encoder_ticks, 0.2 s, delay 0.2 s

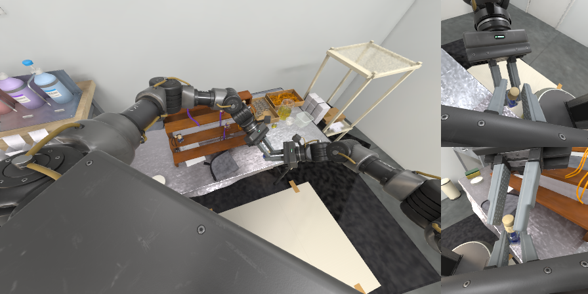R joints 67 23 -94 71 -35 36 -141, 529 -4 108, -22 85 -48, 97 25 0, 18. L joints 73 24 -93 80 -40 28 -134, 529 0 148, -20 -79 -57, -97 25 0, 26. Torso joints 712. Camera 115 32 697, 51 26 -82, 45 -89 0
2807,2306,977,2857,1644,2458,442,18,2874,2321,985,2957,1595,2366,518,26,712

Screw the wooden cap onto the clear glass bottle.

2710,2394,1074,3044,1739,2198,567,0,2798,2394,1055,3122,1672,2117,668,25,712
